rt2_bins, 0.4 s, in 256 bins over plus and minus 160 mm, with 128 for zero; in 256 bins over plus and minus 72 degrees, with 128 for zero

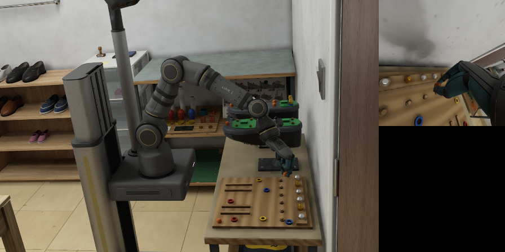R 533 -185 92, 0 0 -100, 64 -77 0, 1, tips 13 30 104, 13 50 106, 6 37 53. Base. Camera 515 -1448 790, -20 90 -38, 98 17 -11

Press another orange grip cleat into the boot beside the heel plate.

0 121 185 172 127 128 173 254 128 128 128 128 128 128 128 128 128 128 128 128
